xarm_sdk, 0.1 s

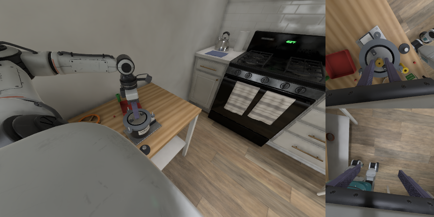R 312 -203 355, 0 0 -100, 0 -100 0, 128. L 324 452 155, 0 0 -100, -45 -89 0, 35. Base. Head 45 42. Camera 129 59 563, 53 52 -67, 71 -71 0
right.set_servo_cartesian([312.5, -202.5, 354.9, -180.0, 0.0, 0.0])
right.set_gripper_position(850)
left.set_servo_cartesian([323.6, 452.4, 154.6, -179.8, 0.0, -26.9])
left.set_gripper_position(234)
base.move(0.0, 0.0, 0.0)
head.move(44.9, 41.9)

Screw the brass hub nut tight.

left.set_servo_cartesian([323.5, 452.3, 154.7, -179.8, 0.0, 0.1])
base.move(-0.1, 0.0, 0.0)
